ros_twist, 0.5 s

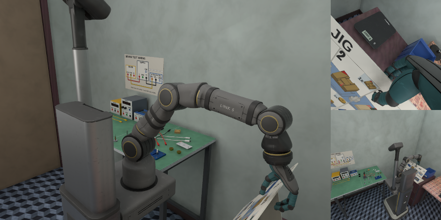R 89 -485 246, -1 41 -91, 3 -91 -41, 33, tips 12 16 105, 18 62 105, 3 62 105. Base. Camera -492 -625 649, 71 63 -30, 67 -74 2

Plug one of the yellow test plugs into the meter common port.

twist: {linear: {x: 0.001, y: -0.026, z: 0.047}, angular: {x: -0.10, y: -0.01, z: 0.00}}
gripper: {position: 0.034}
thumb: {thumb_x: 0.000, thumb_y: 0.000, thumb_z: 0.000}
index: {index_x: 0.000, index_y: 0.000, index_z: 0.000}
middle: {middle_x: 0.000, middle_y: 0.000, middle_z: 0.000}
cmd_vel: {linear: {x: 0.000, y: 0.000}, angular: {z: 0.000}}
